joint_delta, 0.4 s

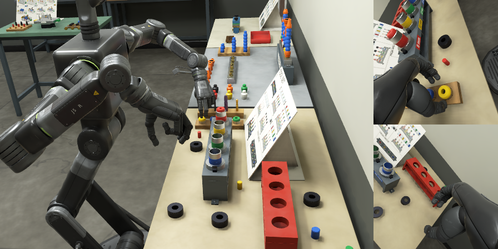R joints 135 99 -102 112 99 -86 -4, 331 -449 342, 0 0 -100, 94 34 0, 48, tips 15 15 124, 24 78 125, 6 79 126, -10 41 66, -21 39 60. L joints 55 79 -78 120 98 -43 -42, 325 258 72, 0 0 -100, -33 94 0, 45, tips 15 -16 125, 24 -76 126, 6 -77 125, -10 -40 66, -21 -39 60. Torso joints 379. Base. Camera 531 -1297 832, -16 87 -46, 99 14 -7

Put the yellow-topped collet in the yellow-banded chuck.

R500500500500500500500501t500500500i500500500m500500500r500500500l501500500 L471480486475484532484467t500489500i500512500m500512500r500500499l500500500 B500500500
